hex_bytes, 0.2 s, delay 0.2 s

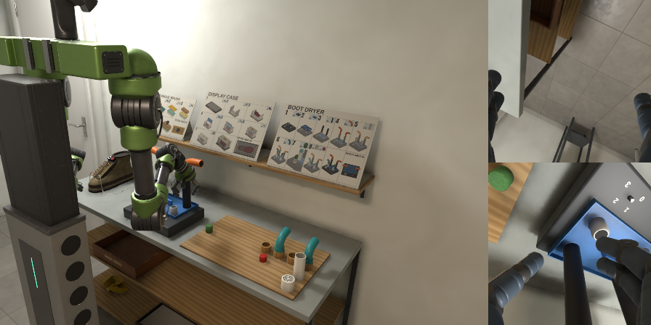R -243 700 1465, -6 94 34, -99 -3 -11, 52, tips 0 -35 145, 12 34 146, -12 34 146. L -809 773 1515, -21 90 38, -35 29 -89, 126, tips 0 75 145, 12 -74 147, -12 -74 147. Base. Camera 1700, 1 35 94, 100 -4 0

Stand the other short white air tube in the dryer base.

96A59B78E88581E99994D800800800800800800800800800800800800800800800000800800800800800800800800800800800800
